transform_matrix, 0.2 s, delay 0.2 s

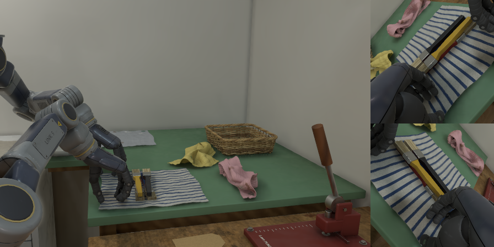R 403 -43 24, 0 0 -100, 96 28 0, 26, tips 15 26 125, 21 68 125, 4 67 125, -13 68 122, -28 70 109. L 406 138 24, 0 0 -100, -96 30 0, 26, tips 15 -27 125, 21 -68 125, 4 -67 125, -13 -68 122, -27 -70 109. Base. Camera 372 -865 385, 25 94 -21, 97 -26 2
right matrix: -0.282 0.959 0.004 0.403 0.959 0.282 0.002 -0.043 0.000 0.005 -1.000 0.024; gripper: 0.026; thumb: 0.015 0.026 0.125; index: 0.021 0.068 0.125; middle: 0.004 0.067 0.125; ring: -0.013 0.068 0.122; little: -0.028 0.070 0.109
left matrix: -0.297 -0.955 -0.002 0.406 -0.955 0.297 0.002 0.138 -0.002 0.003 -1.000 0.024; gripper: 0.026; thumb: 0.015 -0.027 0.125; index: 0.021 -0.068 0.125; middle: 0.004 -0.067 0.125; ring: -0.013 -0.068 0.122; little: -0.027 -0.070 0.109
base: 0.000 0.000 0.000

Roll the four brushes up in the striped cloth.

right matrix: -0.281 0.960 0.004 0.404 0.960 0.281 0.002 -0.043 0.000 0.004 -1.000 0.015; thumb: 0.015 0.027 0.124
left matrix: -0.296 -0.955 -0.003 0.406 -0.955 0.296 0.002 0.138 -0.001 0.003 -1.000 0.015
